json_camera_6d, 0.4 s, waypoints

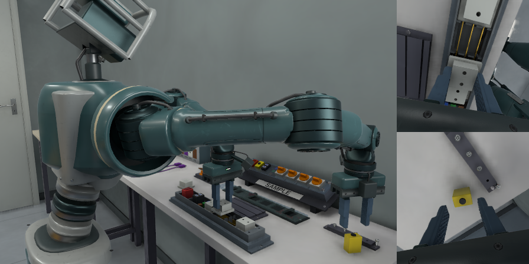R 382 217 757, 2 98 19, 99 -5 16, 46. L 71 204 898, 2 98 19, -82 12 -56, 35. Base. Camera 1288, -1 -98 -18
{"right": {"position": [0.382, 0.217, 0.757], "rotation": [-0.162, -0.182, 0.970, 0.987, -0.045, 0.156], "gripper": 0.046}, "left": {"position": [0.071, 0.204, 0.898], "rotation": [0.576, 0.147, -0.804, -0.817, 0.124, -0.563], "gripper": 0.035}, "base": [0.000, 0.000, 0.000]}

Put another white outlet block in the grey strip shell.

{"right": {"position": [0.382, 0.218, 0.757], "rotation": [-0.162, -0.182, 0.970, 0.987, -0.045, 0.156], "gripper": 0.046}, "left": {"position": [0.071, 0.221, 0.902], "rotation": [0.576, 0.147, -0.804, -0.817, 0.124, -0.563], "gripper": 0.001}, "base": [0.000, 0.000, 0.000]}
